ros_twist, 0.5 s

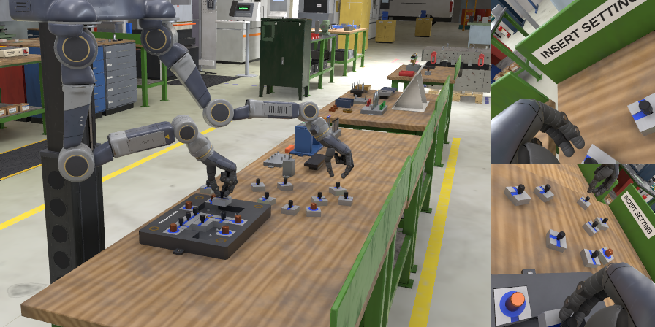R 369 58 85, 3 2 -100, 65 76 3, 5, tips 15 36 125, 24 55 125, 6 57 126, -10 43 56, -22 41 51. L 630 443 70, 0 0 -100, -97 -26 0, 22, tips 15 -28 124, 24 -66 125, 6 -65 126, -10 -40 66, -21 -39 60. Base. Camera 1036 -1453 640, -35 90 -27, 93 37 2

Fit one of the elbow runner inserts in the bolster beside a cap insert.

right_twist: {linear: {x: 0.000, y: 0.000, z: -0.009}, angular: {x: 0.02, y: 0.00, z: 0.03}}
right_gripper: {position: 0.000}
right_thumb: {thumb_x: 0.000, thumb_y: 0.000, thumb_z: 0.000}
right_index: {index_x: 0.001, index_y: 0.003, index_z: 0.002}
right_middle: {middle_x: 0.000, middle_y: -0.002, middle_z: -0.002}
right_ring: {ring_x: 0.000, ring_y: 0.000, ring_z: 0.000}
right_little: {little_x: 0.000, little_y: 0.000, little_z: 0.000}
left_twist: {linear: {x: 0.001, y: 0.000, z: -0.013}, angular: {x: 0.00, y: 0.00, z: 0.00}}
left_gripper: {position: 0.022}
left_thumb: {thumb_x: 0.000, thumb_y: 0.000, thumb_z: 0.000}
left_index: {index_x: 0.000, index_y: 0.000, index_z: 0.000}
left_middle: {middle_x: 0.000, middle_y: 0.000, middle_z: 0.000}
left_ring: {ring_x: 0.000, ring_y: 0.000, ring_z: 0.000}
left_little: {little_x: 0.000, little_y: 0.000, little_z: 0.000}
cmd_vel: {linear: {x: 0.000, y: 0.000}, angular: {z: 0.000}}
